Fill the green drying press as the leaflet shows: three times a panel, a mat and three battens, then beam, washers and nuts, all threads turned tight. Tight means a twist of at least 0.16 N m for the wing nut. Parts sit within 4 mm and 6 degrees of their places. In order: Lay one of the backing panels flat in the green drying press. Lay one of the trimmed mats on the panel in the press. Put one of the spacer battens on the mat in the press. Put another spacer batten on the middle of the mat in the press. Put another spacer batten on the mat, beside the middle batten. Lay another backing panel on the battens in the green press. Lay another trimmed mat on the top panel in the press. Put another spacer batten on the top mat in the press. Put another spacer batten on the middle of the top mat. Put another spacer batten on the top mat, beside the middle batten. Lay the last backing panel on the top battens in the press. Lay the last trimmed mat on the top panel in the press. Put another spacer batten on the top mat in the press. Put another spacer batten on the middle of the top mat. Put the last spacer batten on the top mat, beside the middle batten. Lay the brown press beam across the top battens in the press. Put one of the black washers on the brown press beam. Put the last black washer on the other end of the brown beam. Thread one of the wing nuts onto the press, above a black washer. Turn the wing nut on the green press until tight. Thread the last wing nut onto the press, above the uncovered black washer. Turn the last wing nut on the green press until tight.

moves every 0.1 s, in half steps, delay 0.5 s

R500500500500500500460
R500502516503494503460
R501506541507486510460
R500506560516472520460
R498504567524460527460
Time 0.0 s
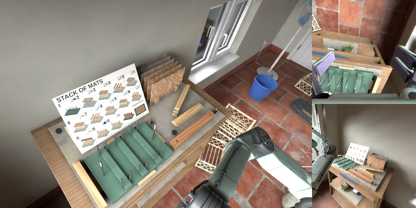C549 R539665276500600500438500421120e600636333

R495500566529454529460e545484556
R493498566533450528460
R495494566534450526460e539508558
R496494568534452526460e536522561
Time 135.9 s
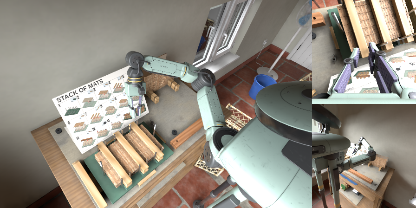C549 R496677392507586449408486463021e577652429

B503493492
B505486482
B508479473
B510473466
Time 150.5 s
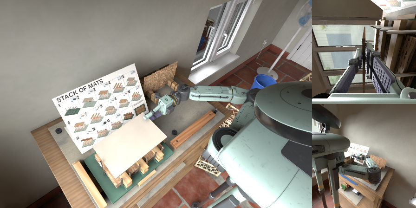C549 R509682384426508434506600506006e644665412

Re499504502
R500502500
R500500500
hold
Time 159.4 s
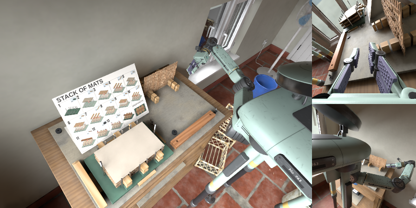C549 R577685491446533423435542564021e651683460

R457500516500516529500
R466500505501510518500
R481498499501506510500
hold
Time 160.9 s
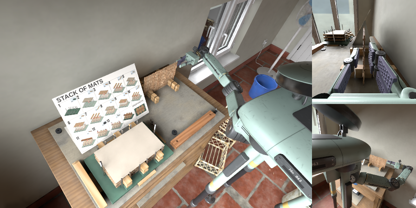C549 R560685502425500434434500575021e642695460

R470500473
R475500478
R486500487
R495500497
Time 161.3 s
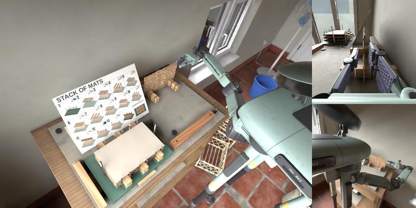C549 R558685501425500434434500575021e642696460

hold
R500500500499500498479
hold
R500500500500500500500
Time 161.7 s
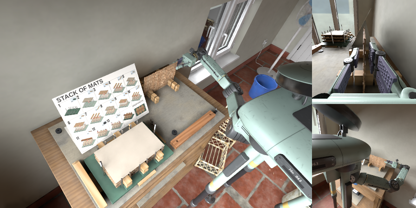C549 R553685496425500434434500575021e643699459

hold
hold
hold
hold
hold
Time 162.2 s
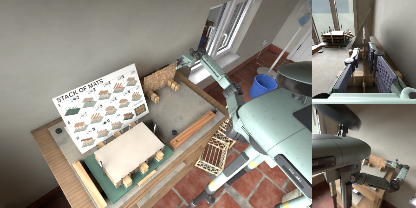C549 R553685496425500434434500575011e643698459

R500498500
R500480500
R500460500
R500446500e504468505
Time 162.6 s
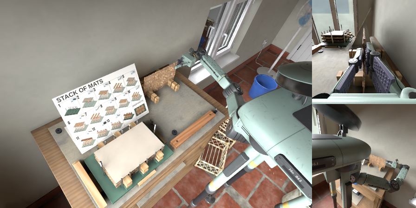C549 R553685496425500434434500575005e643698459

R500442500
R500452500
R500468500
R500482500
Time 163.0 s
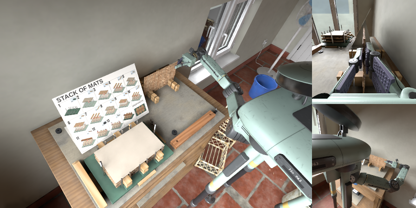C549 R553683496425500434434500575005e643696460

hold
hold
hold
R517490501491504496500
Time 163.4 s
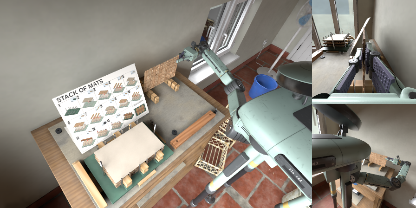C549 R553672496425500434434500575005e643691461

R534480501478506489500
R542472495468506482500
R536468482460504476500
R525468456454502469500e569488472
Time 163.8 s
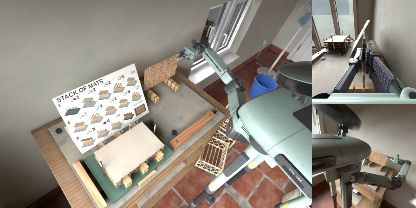C549 R553670496425500434434500575005e643690461

R516468429449500464500
R509470412446498463500
R504474401446498463500
R495480400447500465500e574476452
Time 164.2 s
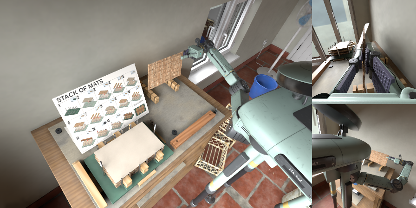C549 R561665495422496437439525575005e653690458

R489484401447504465500
R486492411452508468500
R482502420457510471500
R485506438467508478500
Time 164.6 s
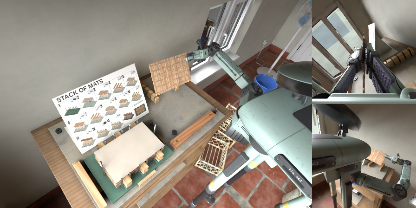C549 R563658477421493440452567556005e670687449

R489506460479506483500
R495504483
R498502494
R500500500500500500500
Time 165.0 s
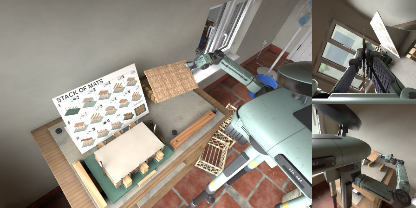C549 R560657457416492447474592528005e684681439

hold
B500501501
B499505506
B496512516
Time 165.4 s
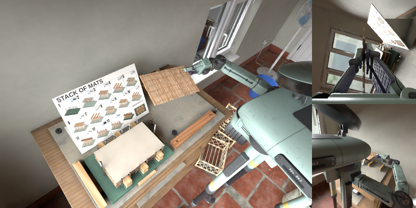C549 R558658452414494450482596520005e687678436

B493521527
B491528536
B489534543
B489535545
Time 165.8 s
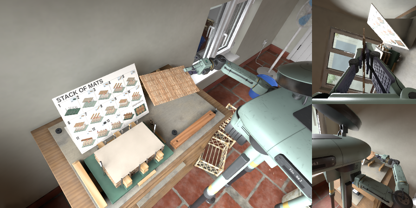C549 R557657451414494450482596520005e686678435

B489535545
R500500500 B489533542
B491528537
B493522529
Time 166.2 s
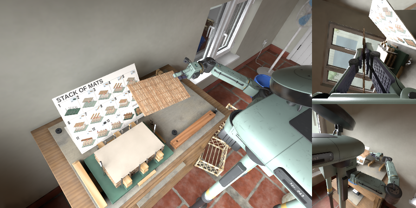C549 R533657429421494440479596518005e666678431

B496513517
hold
hold
hold
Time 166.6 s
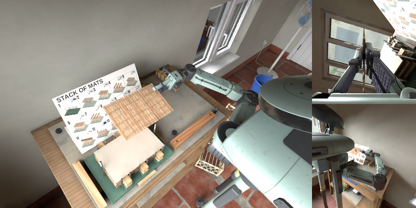C549 R510657404429494430477596515005e641678421

hold
hold
hold
R501500498499500498500
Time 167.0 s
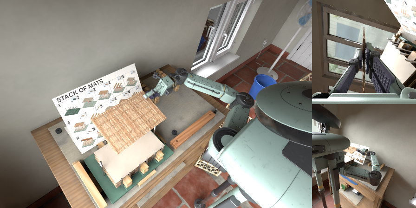C549 R508657400430494429477596515005e636678419

R500506479497502488500
R501516460494506479500
R504526441493508467500
R506530432491508461500
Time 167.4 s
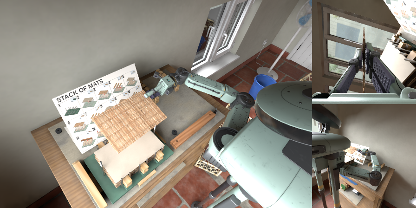C549 R508657401430494429477596515005e636678419

R504530441493506469500
R502526464497504480500
R501514487
hold
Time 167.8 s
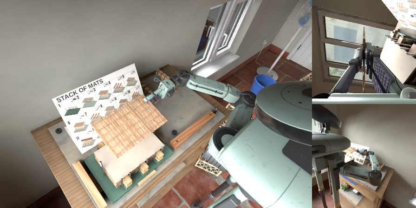C549 R508662391427505432496599511005e641670416

R500500500
hold
hold
hold
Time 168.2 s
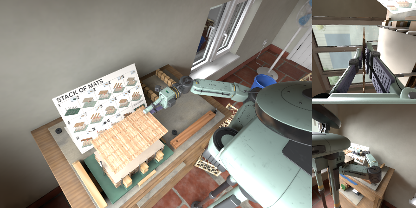C549 R509666384426513434509599508005e644661412

hold
R501500502
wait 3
R501514498499500498500
R501530498
R502544499
R502552501e501520504
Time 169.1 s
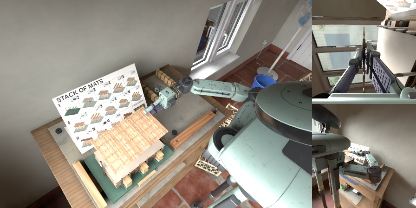C549 R509666384426513434509599509005e644661412

R501556502
R501552502
R500540500
R500528500
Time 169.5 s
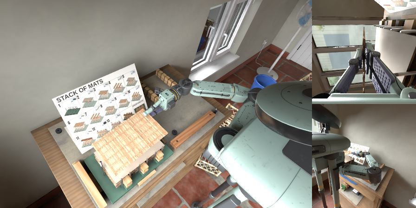C549 R509673384426513434510599508005e644663412

R500520500
R501518502
hold
R500502500
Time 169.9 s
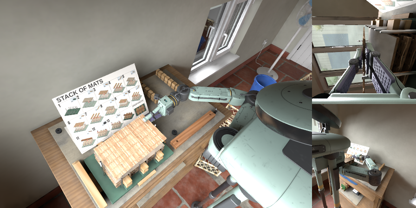C549 R509683384426513434510599508005e644669413

hold
hold
R500500500500500500523
hold
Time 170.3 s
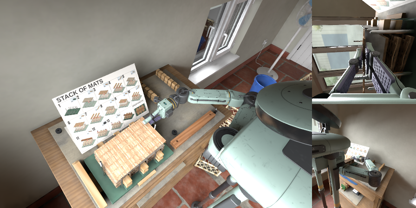C549 R509686384426513434510599508005e644670413

hold
hold
hold
hold
hold
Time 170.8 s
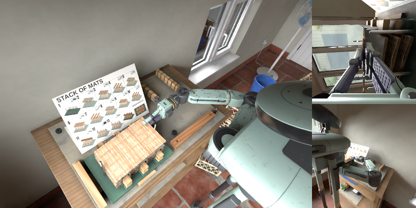C549 R509686384426513434510599509009e644670413

Re500524500
hold
hold
hold
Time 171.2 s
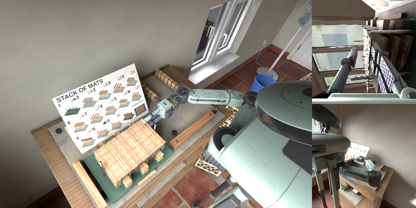C549 R509686384426513434510599509029e644670413

R502500499
hold
hold
R500500500507500494500
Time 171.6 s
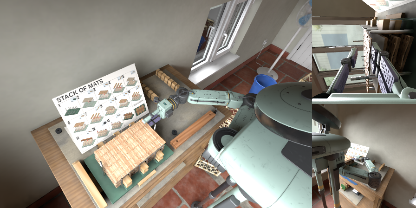C549 R509686384426513434510599508029e644673413

R500502500516500483500
R500502500524500475500e488508510
R500502500525500472500
R500504506522502473500e478522519
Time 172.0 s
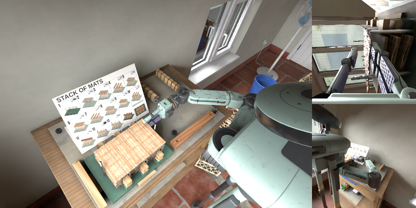C549 R509686384426513434510599509029e644673413

R500506500522500473500
R499502502522500475500
R502502499524500473500
R504504501517500481500
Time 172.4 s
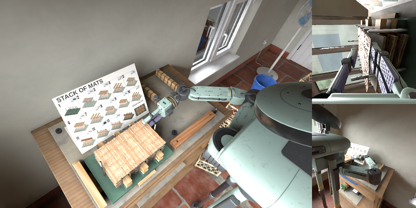C549 R509686384429531437523595521029e643669414

R508508506
R509510510
R511510509500500500500
R511508509
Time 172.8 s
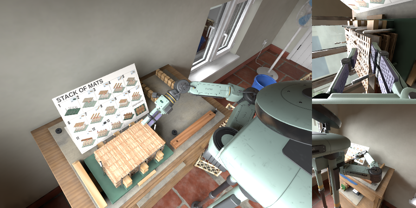C549 R510687385438555444541584536029e637658416

R508504508
R501500502
R492498492
R489498489
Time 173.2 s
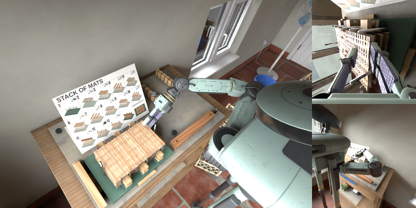C549 R511689386441561447546579541029e638655415

hold
R511494509
R528488525
R534476532502496501500
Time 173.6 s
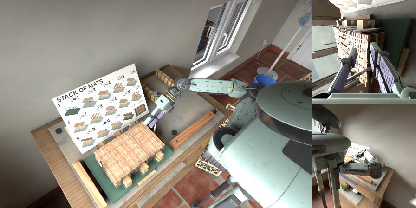C549 R512689386441562447546579541029e638656415

R530462527505492503521
R505458509512482505500
R476462488521466509500
R452466470527454513500
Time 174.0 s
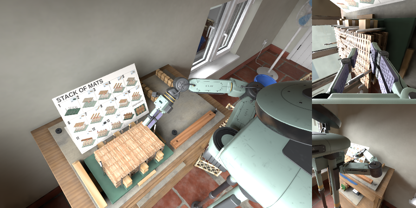C549 R513689387441562448546579541029e640656414

R439472461530450517500
R431474455530446519500
R429478455528446517500
R425482454528446519500
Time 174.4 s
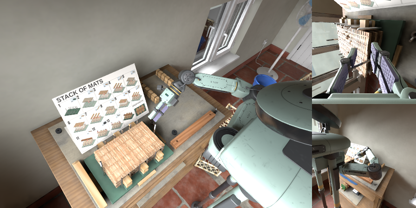C549 R515680390446564445536576555043e637656416

R425486452526446520500
R422488449526446518500
R421494447526446518500
R420502445526446518500
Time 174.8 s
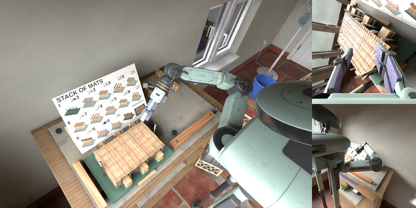C549 R501674381461571441500564577050e612653427

R419508441526446518500
R420514435526444518500
R421520431526444518500
R422528428525444516500
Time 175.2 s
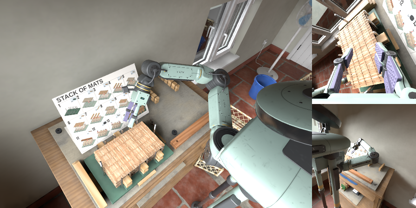C549 R486672372473577442464548580050e583650429

R426532427525444516500
R432536426525442516500
R438538428525444514500
R447538430524444512500
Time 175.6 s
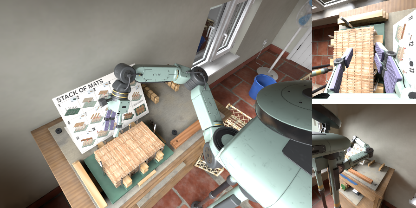C549 R469674359486585449428527564050e554648422

R457536433524442512500
R470534436524440512500
R484530444522442513500
R501526452520442513500
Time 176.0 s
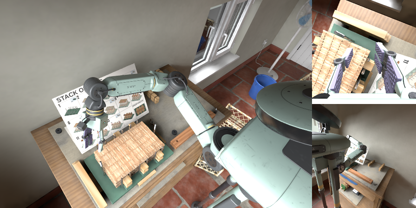C549 R452682341498593464403507525050e530648406

R517524456522440511500e484488465
R529522463521444509500
R536522471518450505500
R532528481513462503500
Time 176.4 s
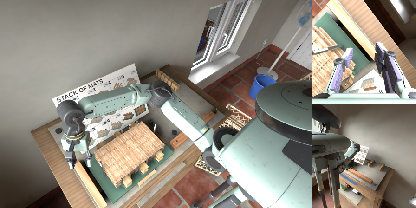C549 R445688328502598478401500487050e516648390

R524532489507476502500
R513524496502488501500
R504510501
hold
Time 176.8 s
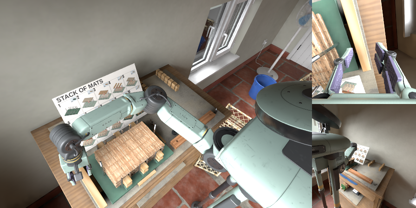C549 R451694319501600496418498442050e513646384

hold
R500502500
R500516500
R502532499
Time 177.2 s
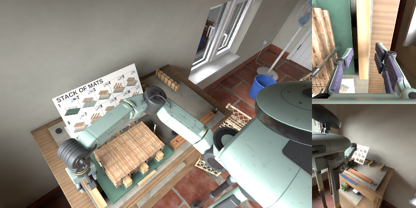C549 R454699318500600500426500433050e513647385

R502534499
R500528500502502499460
R500516500500502500460
R500506500500500500460
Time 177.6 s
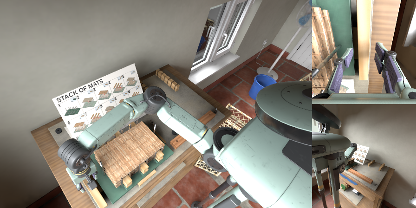C549 R454701317500600500426500433050e513648385

R500500500500500500460
R500498500500500500464
hold
hold
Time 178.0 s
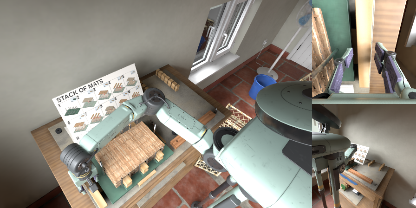C549 R454706317500600500425500434040e513651386

hold
R500496500
R499474498
R499446498
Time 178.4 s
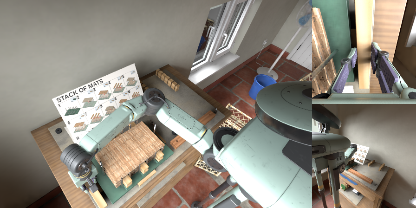C549 R454706317500600500425500434030e513651386

R498418492
R497402490502498501500
R505390496
R517388508500500500500
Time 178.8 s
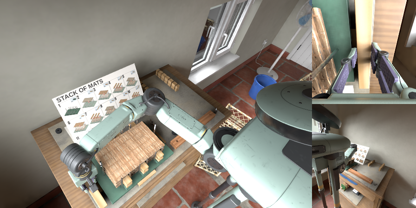C549 R454704317500600500425500434029e513650386

R532398526
R549424540
R566454558
R578482572499502498500
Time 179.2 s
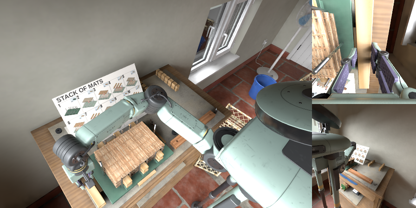C549 R455681316499600501426500433029e514641381

R574510573
R561534562
R536556540
R512566522501498498500
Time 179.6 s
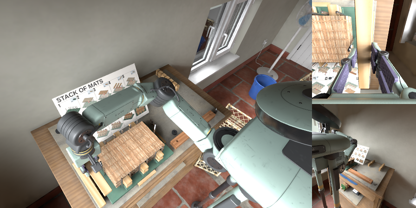C549 R464667324499600500426499433029e523633388

R498560509
R497544503
R498522499
hold
